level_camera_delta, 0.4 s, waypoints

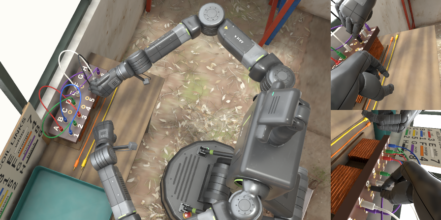R -139 1343 574, -75 60 27, -35 -2 -94, 0, tips 12 41 125, 16 57 127, 6 45 63, -10 43 56, -22 42 51. L -54 1413 414, 17 97 19, 26 14 -96, 8, tips 15 -31 124, 15 -63 125, 7 -44 74, -10 -40 66, -22 -39 60. Base. Camera 1509, 10 94 34, 99 -10 0

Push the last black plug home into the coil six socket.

R501514504501501497500t505524490i505473488m500500500r500500500l500500500 L499500500500500500501t501500500i500500500m500501500r500500500l500500500 B500500500
